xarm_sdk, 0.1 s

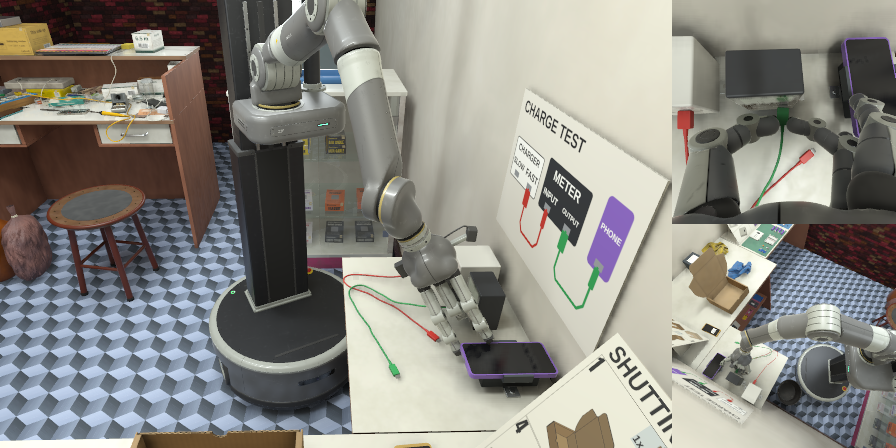R 766 119 51, 31 48 -82, 86 -51 3, 8, tips 0 -18 158, 30 94 176, 0 13 161, -30 95 176. Base. Camera 1255 -399 644, -77 37 -52, 44 90 0
arm.set_servo_cartesian([766.2, 119.5, 50.9, 178.2, -35.0, 60.0])
arm.set_gripper_position(46)
arm.move_thumb(0.0, -18.1, 158.4)
arm.move_index(30.3, 93.9, 176.1)
arm.move_middle(0.0, 13.4, 161.0)
arm.move_ring(-30.3, 95.0, 176.2)
base.move(0.0, 0.0, 0.0)

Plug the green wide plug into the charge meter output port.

arm.set_servo_cartesian([766.5, 120.4, 50.7, 178.2, -35.1, 60.0])
arm.set_gripper_position(82)
arm.move_thumb(0.0, -22.1, 158.4)
arm.move_index(30.3, 94.3, 176.0)
arm.move_middle(0.0, 17.4, 161.0)
arm.move_ring(-30.3, 94.0, 176.2)
base.move(-0.2, 0.0, 0.0)
